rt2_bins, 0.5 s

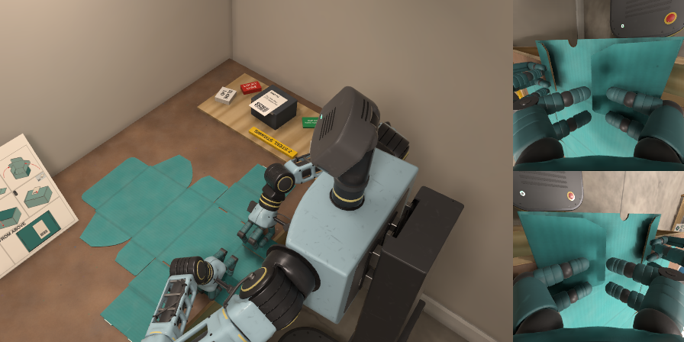R 314 -55 18, 2 57 -82, 4 82 57, 18, tips 19 -18 110, 19 17 109, -19 16 109, -19 -16 109. L 322 63 18, -3 -57 -82, 4 82 -57, 17, tips 18 17 109, 19 -17 109, -19 -17 109, -19 17 109. Base. Camera -175 670 1311, 37 -56 -74, -82 -57 2

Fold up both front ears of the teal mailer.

0 128 129 126 128 128 128 213 128 128 128 128 128 128 128 128 128 128 127 129 128 127 125 128 128 128 212 128 129 129 128 128 128 128 128 128 128 129 129 128 128 128
